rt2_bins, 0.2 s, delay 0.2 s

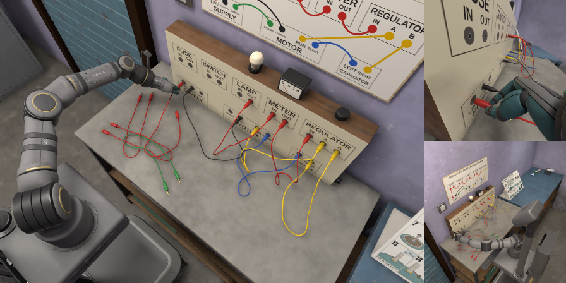R 642 128 873, 61 -2 -79, -3 -100 1, 0, tips 13 30 105, 14 46 106, 6 37 62. Base. Camera 144 -451 1739, 39 32 -86, 62 -78 0

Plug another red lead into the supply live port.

0 133 129 129 128 128 128 255 128 131 127 128 125 127 128 128 127 128 128 128
